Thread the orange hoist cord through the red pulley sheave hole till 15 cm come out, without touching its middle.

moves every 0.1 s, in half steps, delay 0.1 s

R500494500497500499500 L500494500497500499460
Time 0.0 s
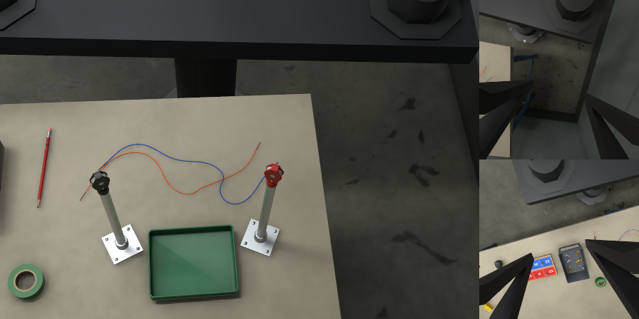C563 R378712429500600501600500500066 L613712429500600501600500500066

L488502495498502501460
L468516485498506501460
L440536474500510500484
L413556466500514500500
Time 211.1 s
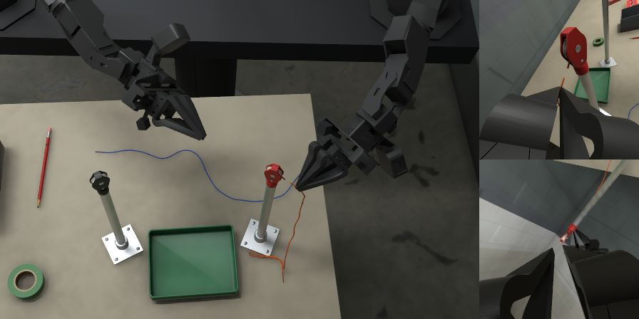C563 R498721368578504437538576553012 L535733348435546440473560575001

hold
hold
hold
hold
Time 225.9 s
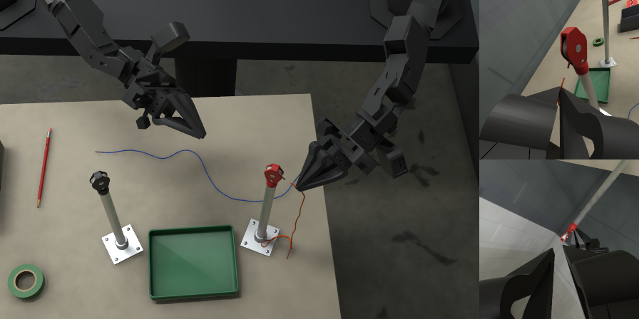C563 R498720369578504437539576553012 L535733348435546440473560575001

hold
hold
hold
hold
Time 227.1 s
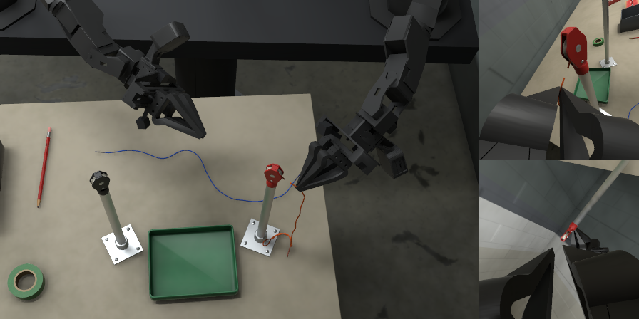C563 R498720369578504437539576553012 L535733348435546440473560575001

hold
hold
hold
hold
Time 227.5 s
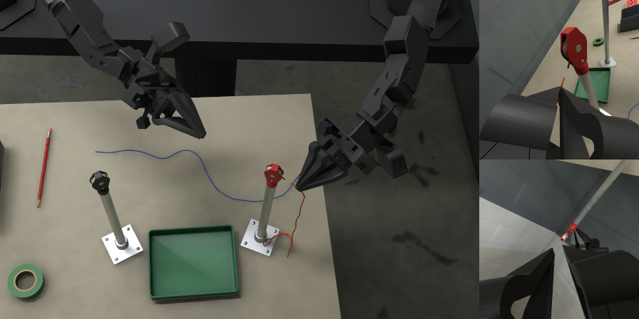C563 R498720369578504437539576553012 L535733348435546440473560575001

hold
hold
hold
hold
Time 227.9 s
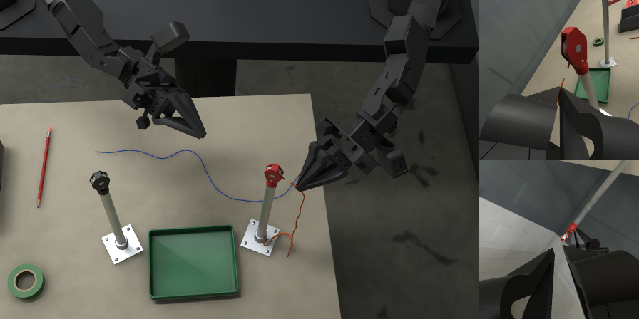C563 R498720369578504437539576553012 L535733348435546440473560575001

hold
hold
hold
hold
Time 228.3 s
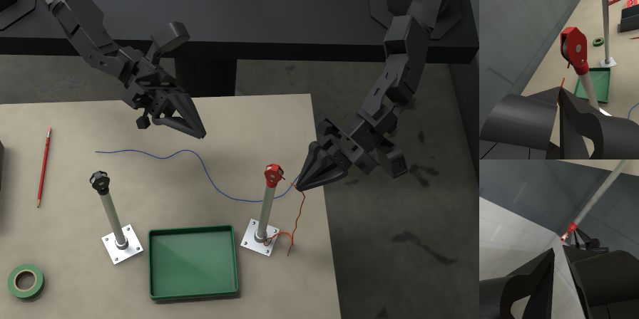C563 R498720369578504437539576552012 L535733348435546440473560575001

hold
hold
hold
hold
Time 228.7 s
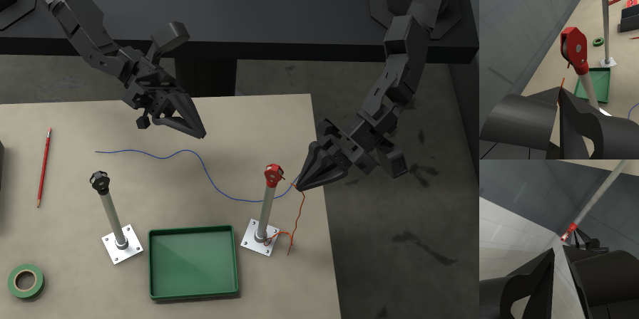C563 R498720369578504437539576552012 L535733348435546440473560575001

hold
hold
hold
hold
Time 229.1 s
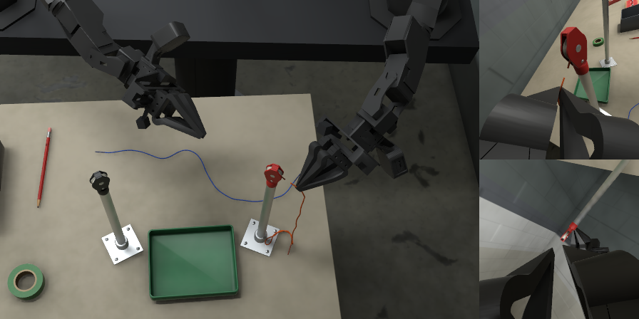C563 R498720369578504437539576552012 L535733348435546440473560575001

hold
hold
hold
hold
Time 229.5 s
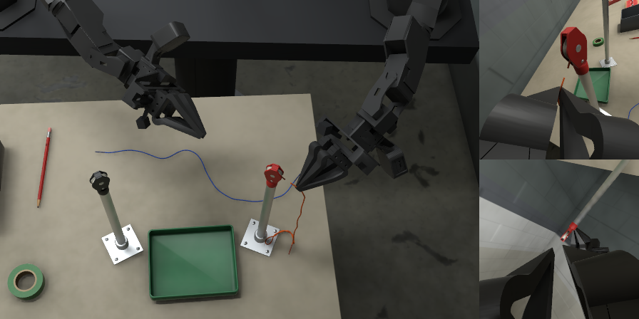C563 R498720369578504437539576552012 L535733348435546440473560575001

hold
hold
hold
hold
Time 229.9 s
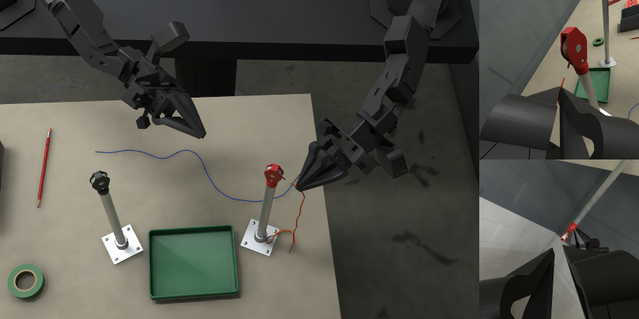C563 R498720369578504437539576552012 L535733348435546440473560575001

hold
hold
hold
hold
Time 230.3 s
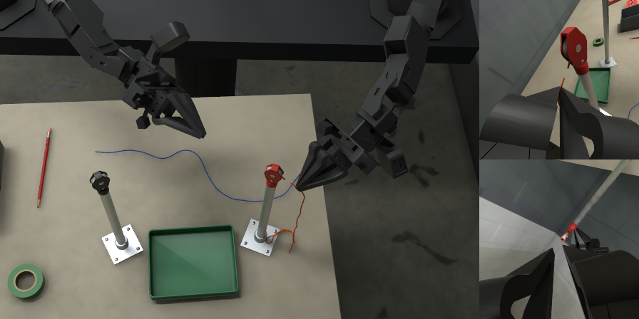C563 R498720369578504437539576552012 L535733348435546440473560575001

hold
hold
hold
hold
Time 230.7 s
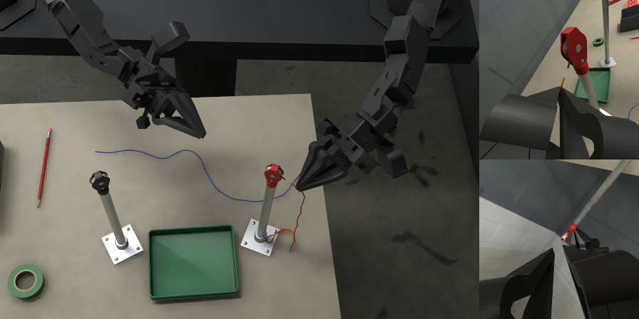C563 R498720369578504437539576552012 L535733348435546440473560575001

hold
hold
hold
hold
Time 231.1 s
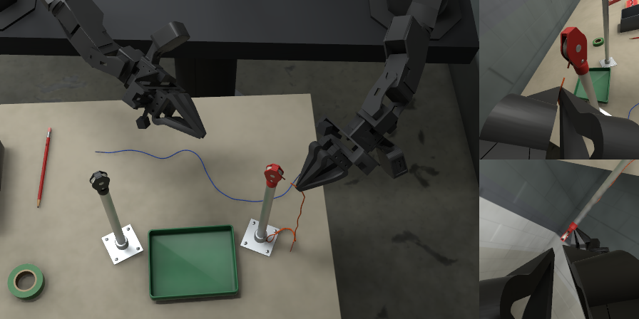C563 R498720369578504437539576552012 L535733348435546440473560575001

hold
hold
hold
hold
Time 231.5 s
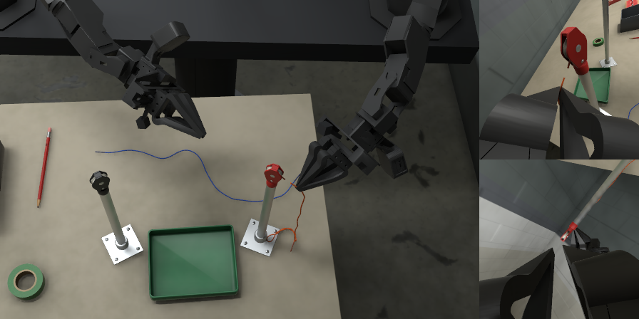C563 R498720369578504437539576552012 L535733348435546440473560575001

hold
hold
hold
hold
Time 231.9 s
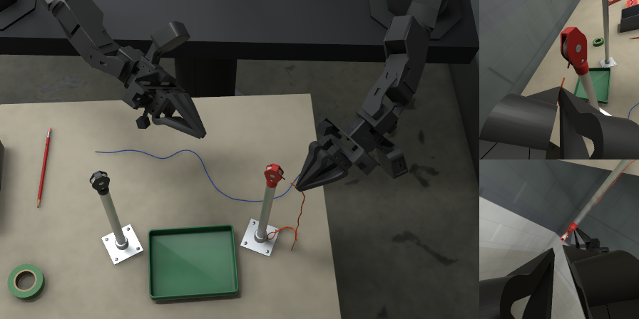C563 R498720369578504437539576552012 L535733348435546440473560575001

hold
hold
hold
hold
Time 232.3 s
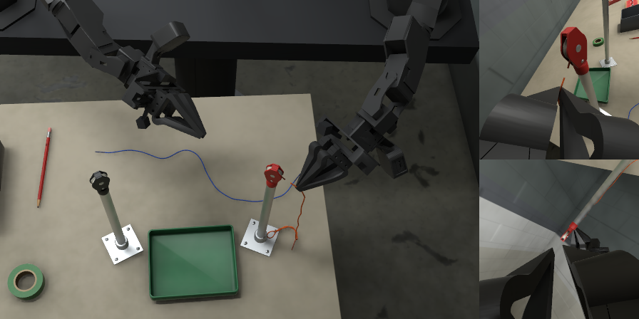C563 R498720369578504437539576552012 L535733348435546440473560575001

hold
hold
hold
hold
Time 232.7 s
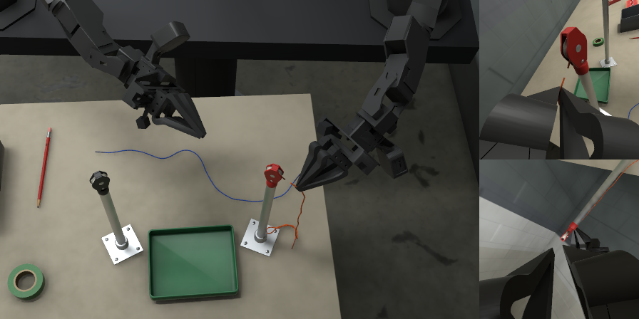C563 R498720369578504437539576552012 L535733348435546440473560575001

hold
hold
hold
hold
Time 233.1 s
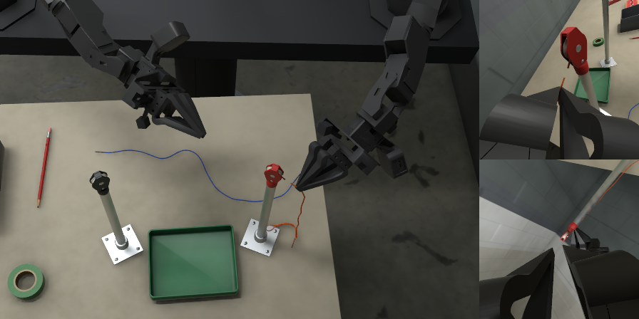C563 R498720369578504437539576552012 L535733348435546440473560575001

hold
hold
hold
hold
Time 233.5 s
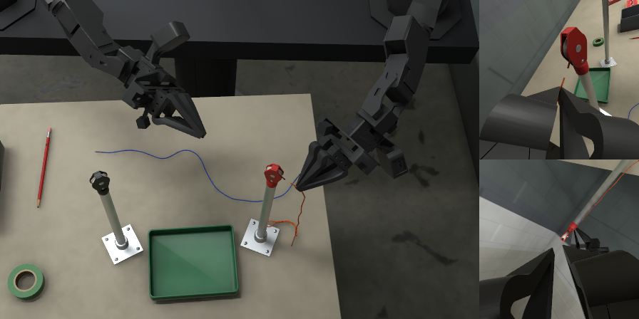C563 R498720369578504437539576552012 L535733348435546440473560575001

hold
hold
hold
hold
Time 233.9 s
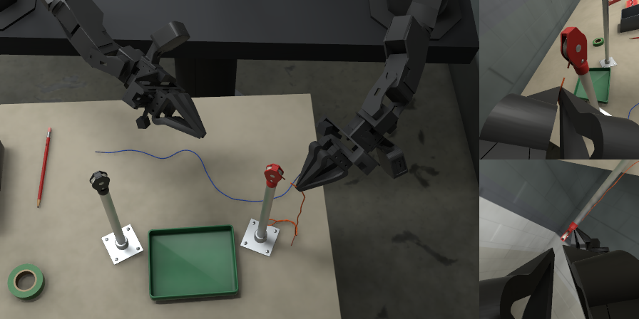C563 R498720369578504437539576552012 L535733348435546440473560575001

hold
hold
hold
hold
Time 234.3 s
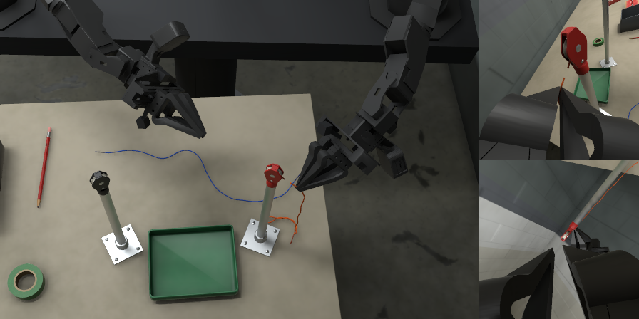C563 R498720369578503437539576552012 L535733348435546440473560575001

hold
hold
hold
hold
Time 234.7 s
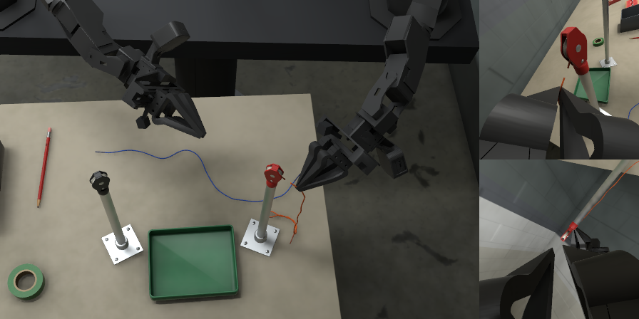C563 R498720369578503437539576552012 L535733348435546440473560575001

hold
hold
hold
hold
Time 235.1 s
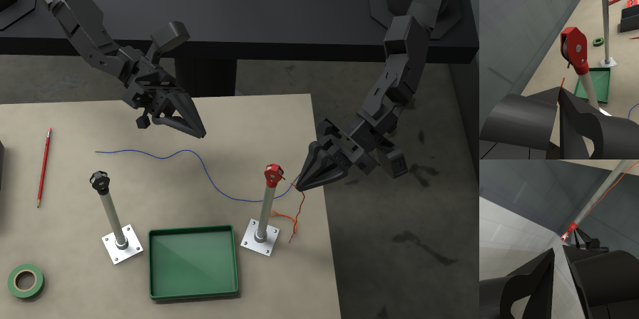C563 R498720369578503437539576552012 L535733348435546440473560575001

hold
hold
hold
hold
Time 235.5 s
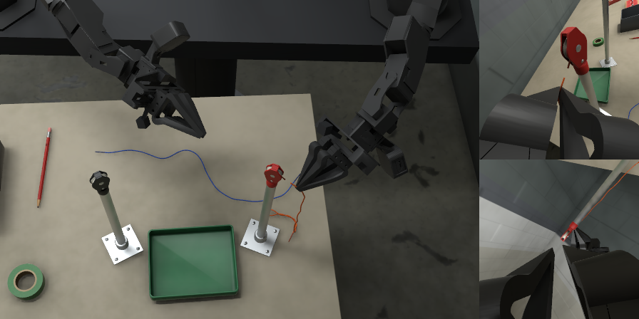C563 R498720369578503437539576552012 L535733348435546440473560575001

hold
hold
hold
hold
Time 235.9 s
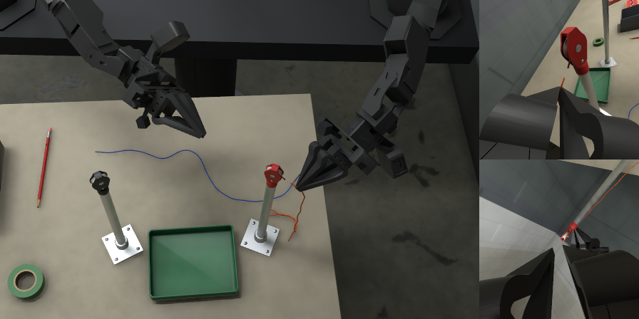C563 R498720369578503437539576552012 L535733348435546440473560575001

hold
hold
hold
hold
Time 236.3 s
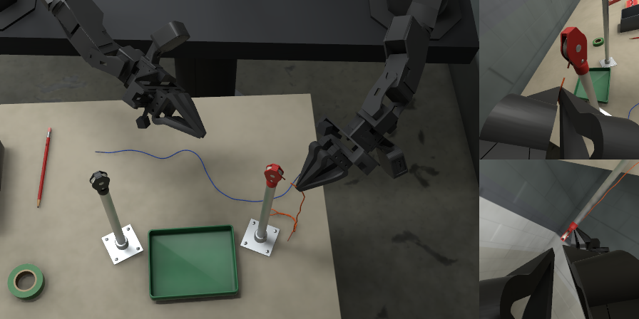C563 R498720369578503437539576552012 L535733348435546440473560575001

hold
hold
hold
hold
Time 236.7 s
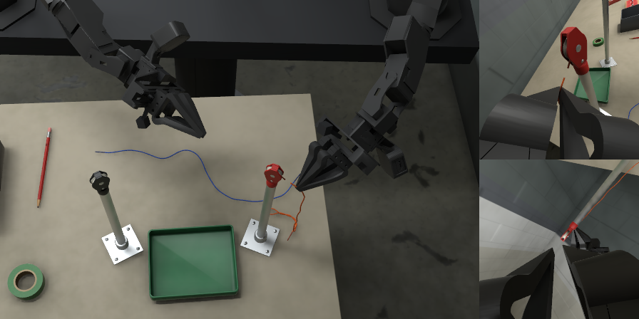C563 R498720369578503437539576552012 L535733348435546440473560575001

hold
hold
hold
hold
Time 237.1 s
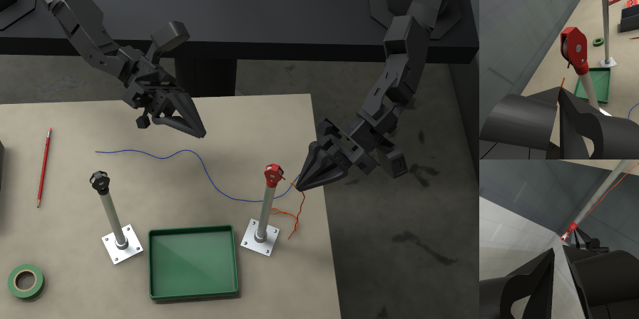C563 R498720369578503437539576552012 L535733348435546440473560575001

hold
L523472488496494502500
L522466491497494504500
L518458491495494503500
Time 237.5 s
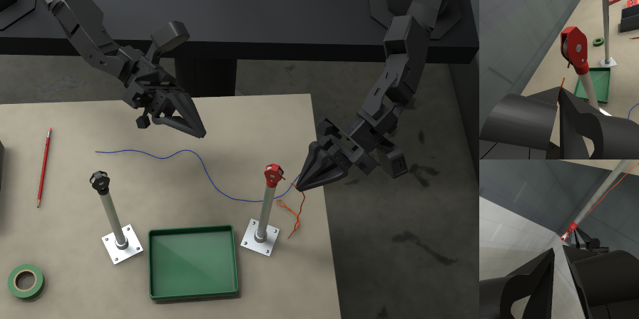C563 R498720369578503437539576552012 L535733348435547440472559576002

L510450493490498503500
L501448497487500500500
L494450501484504499500
L496448500477508494500
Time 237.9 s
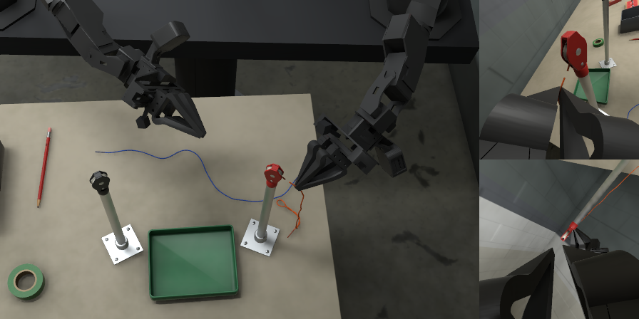C563 R498720369578503437539576552012 L534732348435547440474560575001

L498442496467510488500
L502440495461512484500
L503436496458512483500
L507434496458512483500
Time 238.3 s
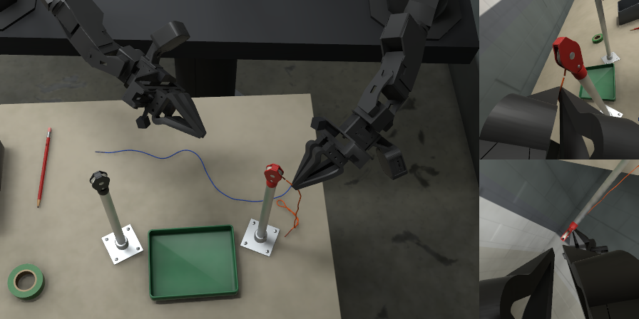C563 R498720369578503437539576552012 L533730347435544438486574566001

L510434497459512485500
L511432499459512485500
L511432499459512485500
L511434499464510487500
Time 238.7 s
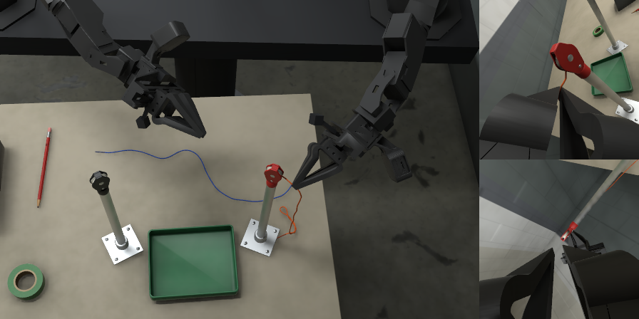C563 R498720369578503437539576552012 L534728346434539436501586551001

L509436500468508489500
L510440502475504495500
L511440504481502498500
L509444504485500501500
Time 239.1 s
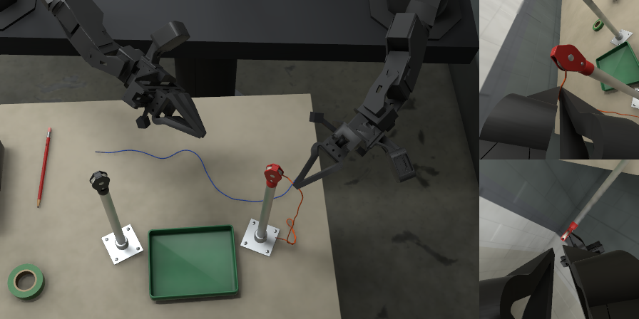C563 R498720369578503437539576552012 L534726346433536435509591541002

hold
hold
hold
hold
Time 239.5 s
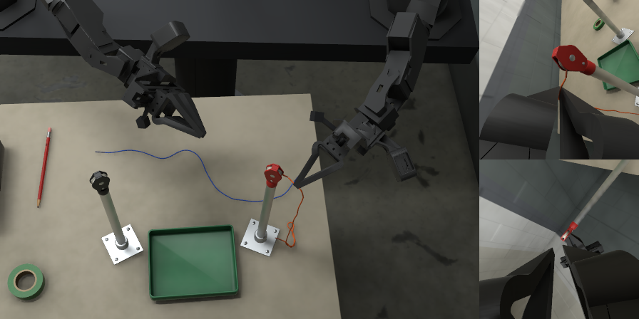C563 R498720369578503437539576552012 L534726346433535434510591539002

hold
hold
hold
hold
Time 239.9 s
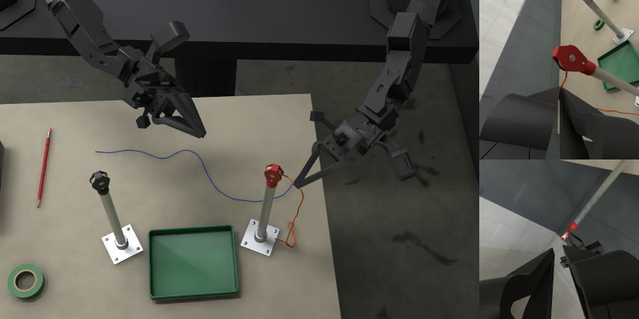C563 R498720369578503437539576552012 L534726346433535434510591539002

hold
hold
hold
hold
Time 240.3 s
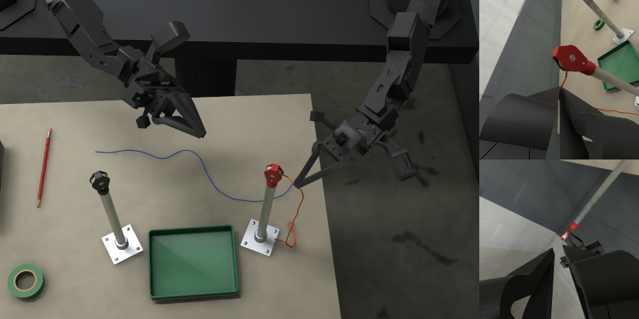C563 R498720369578503437539576552012 L534726346433535434510591539002

L504450507493498504507
L500450509
L492450511494498505500
L484450513492500506500
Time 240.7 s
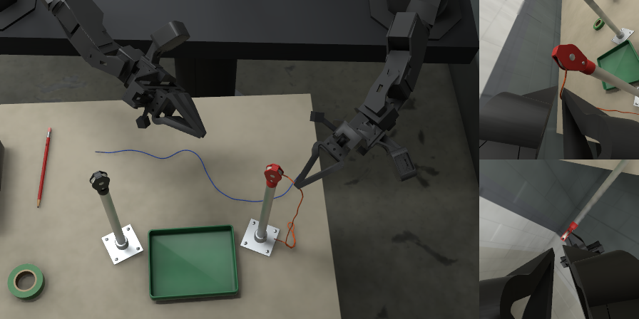C563 R498720369578503437539576552012 L534726346434536434509591541007

L480450513
L478452514492502506500
L481454512
L484454508494504505500
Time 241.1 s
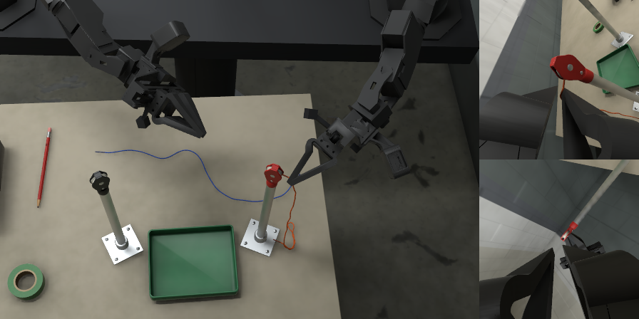C563 R498720369578503437539576552012 L531726347433535435509591541007

L488456506
L491458505
hold
hold
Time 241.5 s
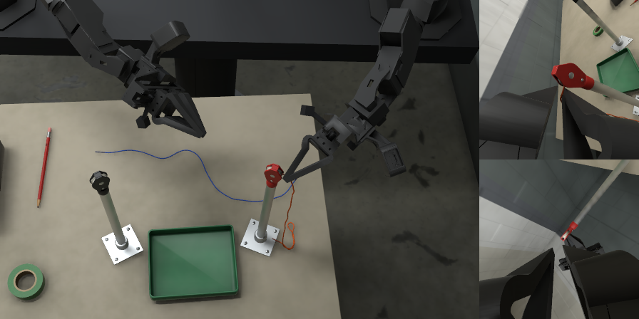C563 R498720369578503437539576552012 L530724348432535435508591540007

hold
hold
hold
hold
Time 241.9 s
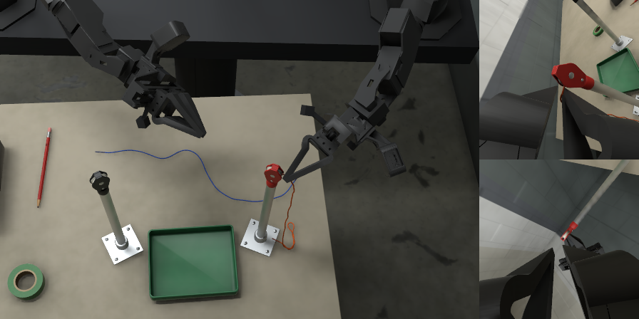C563 R498720369578503437539576552012 L530724348432535435508591540007

hold
hold
hold
hold
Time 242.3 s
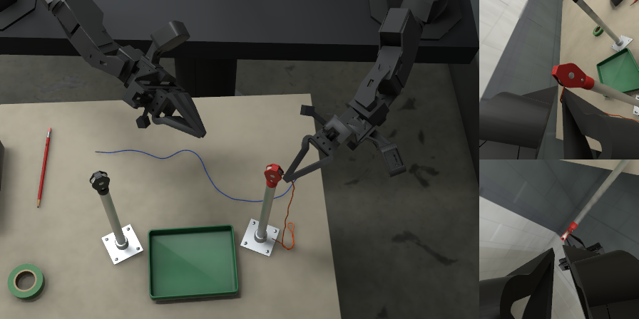C563 R498720369578503437539576552012 L530724348432535435508591540007

hold
hold
hold
hold
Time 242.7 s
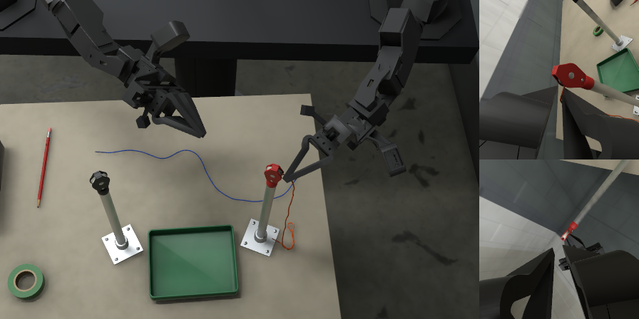C563 R498720369578503437539576552012 L529724348432535435508591540007

hold
hold
hold
L495464503494502505497
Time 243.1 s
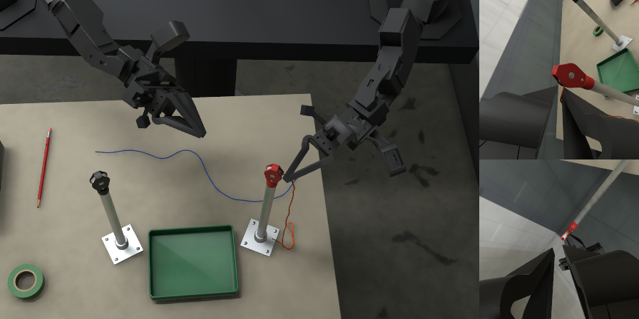C563 R498720369578503437539576552012 L529724348432535435508591540007

hold
L495462503494500505497
hold
hold
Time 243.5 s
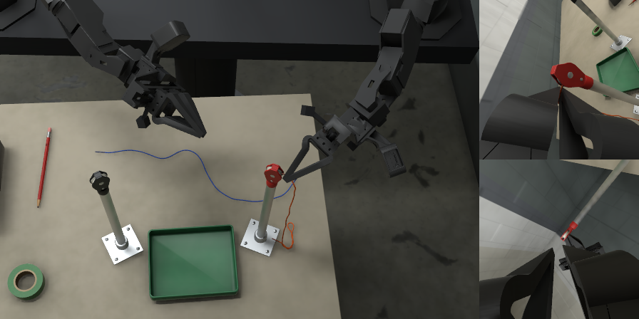C563 R498720369578503437539576552012 L530725348432535436509591540001

hold
hold
hold
L506464499
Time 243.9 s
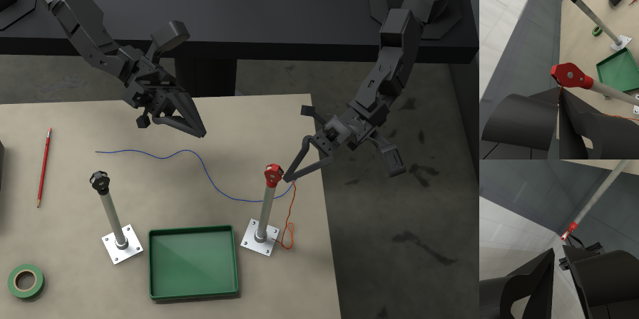C563 R498720369578503437539576552012 L530725348432535436509591540001

L519464493
L532464488
L544466484
L556464478
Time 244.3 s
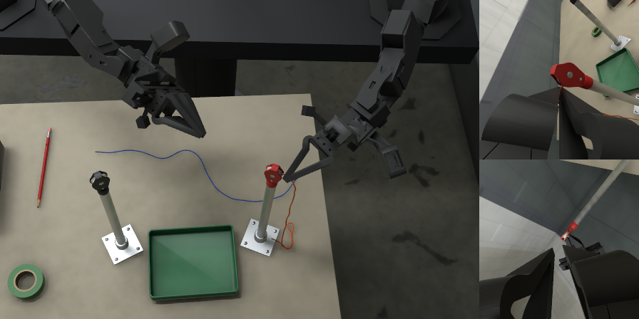C563 R498720369578503437539576552012 L530725348430534437510591540001

L570464474496494505500
L581466470
L594466464
L604466458494488501500
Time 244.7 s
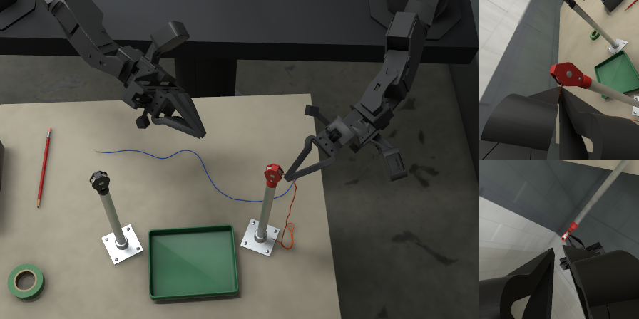C563 R498720369578503437539576552012 L530725348428534440510591540001

L616466454
L619466451
L620464450
hold
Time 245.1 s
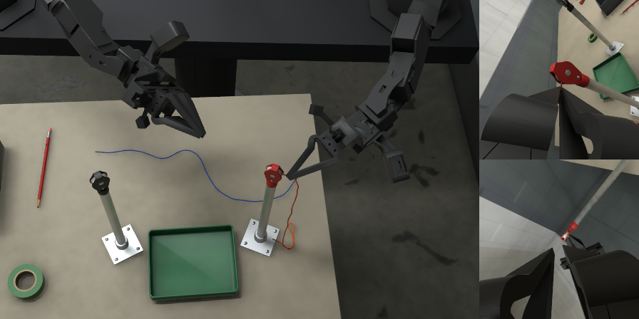C563 R498720369578503437539576552012 L531725349426534442510591541001

hold
hold
hold
hold
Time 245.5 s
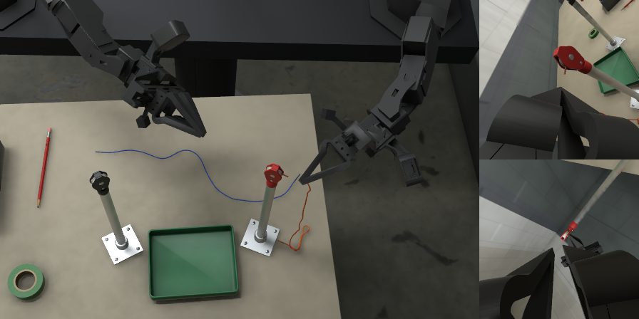C563 R498720369578503438539576552012 L536725347427535441510591541000

hold
hold
hold
hold
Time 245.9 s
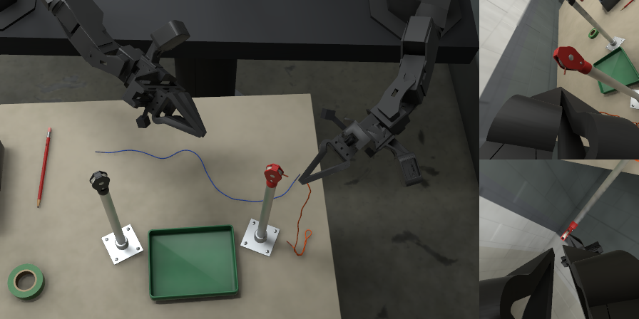C563 R498720369578503438539576552012 L536725347427535441510591541000

hold
hold
hold
hold
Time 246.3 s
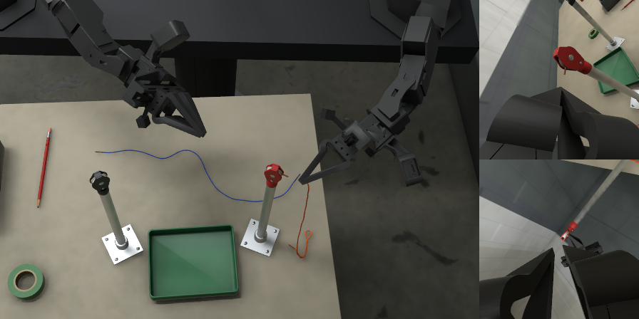C563 R498720369578503438539576552012 L535725347427535441510591541000

hold
hold
hold
hold
